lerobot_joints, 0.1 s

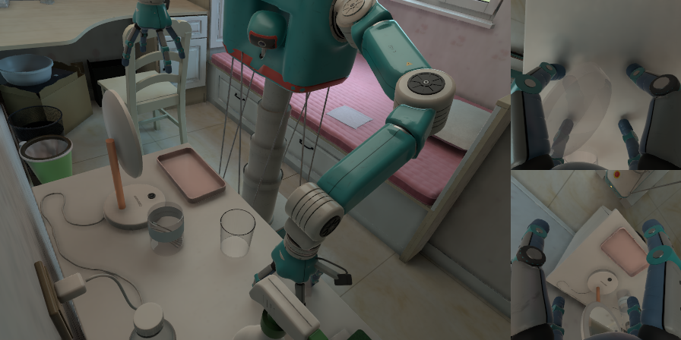R joints 92 20 -63 79 90 -100 -13, 449 9 269, 0 0 -100, 0 100 0, 126, tips 0 -73 123, 72 0 123, 0 72 123, -72 0 123. L joints 44 73 -64 67 -87 64 67, 453 565 13, 2 -3 -100, 40 91 -2, 92, tips 0 53 124, 53 0 122, 0 -53 124, -53 0 124. Torso joints 481. Camera 772 772 574, -54 -58 -61, -78 61 12
{"right_j1.pos": 91.8, "right_j2.pos": 20.2, "right_j3.pos": -62.9, "right_j4.pos": 79.2, "right_j5.pos": 89.9, "right_j6.pos": -100.1, "right_j7.pos": -12.9, "right_grip.pos": 100, "right_thumb_x.pos": 0.0, "right_thumb_y.pos": -72.5, "right_thumb_z.pos": 123.2, "right_index_x.pos": 72.4, "right_index_y.pos": 0.0, "right_index_z.pos": 123.3, "right_middle_x.pos": 0.0, "right_middle_y.pos": 72.4, "right_middle_z.pos": 123.3, "right_ring_x.pos": -72.4, "right_ring_y.pos": 0.0, "right_ring_z.pos": 123.3, "left_j1.pos": 44.2, "left_j2.pos": 72.6, "left_j3.pos": -64.3, "left_j4.pos": 66.8, "left_j5.pos": -87.2, "left_j6.pos": 64.4, "left_j7.pos": 67.1, "left_grip.pos": 73, "left_thumb_x.pos": 0.0, "left_thumb_y.pos": 53.1, "left_thumb_z.pos": 123.6, "left_index_x.pos": 52.5, "left_index_y.pos": 0.0, "left_index_z.pos": 122.3, "left_middle_x.pos": 0.0, "left_middle_y.pos": -52.7, "left_middle_z.pos": 123.7, "left_ring_x.pos": -52.5, "left_ring_y.pos": 0.0, "left_ring_z.pos": 123.5, "t1.pos": 480.5}

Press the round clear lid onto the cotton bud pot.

{"right_j1.pos": 91.9, "right_j2.pos": 20.0, "right_j3.pos": -62.9, "right_j4.pos": 78.9, "right_j5.pos": 90.0, "right_j6.pos": -100.2, "right_j7.pos": -13.0, "right_grip.pos": 100, "right_thumb_x.pos": 0.0, "right_thumb_y.pos": -72.5, "right_thumb_z.pos": 123.2, "right_index_x.pos": 72.3, "right_index_y.pos": 0.0, "right_index_z.pos": 123.3, "right_middle_x.pos": 0.0, "right_middle_y.pos": 72.3, "right_middle_z.pos": 123.3, "right_ring_x.pos": -72.3, "right_ring_y.pos": 0.0, "right_ring_z.pos": 123.3, "left_j1.pos": 43.7, "left_j2.pos": 72.5, "left_j3.pos": -64.2, "left_j4.pos": 66.5, "left_j5.pos": -87.0, "left_j6.pos": 63.6, "left_j7.pos": 66.5, "left_grip.pos": 74, "left_thumb_x.pos": 0.0, "left_thumb_y.pos": 53.1, "left_thumb_z.pos": 123.6, "left_index_x.pos": 56.3, "left_index_y.pos": 0.0, "left_index_z.pos": 123.3, "left_middle_x.pos": 0.0, "left_middle_y.pos": -53.7, "left_middle_z.pos": 123.6, "left_ring_x.pos": -53.5, "left_ring_y.pos": 0.0, "left_ring_z.pos": 123.4, "t1.pos": 480.3}
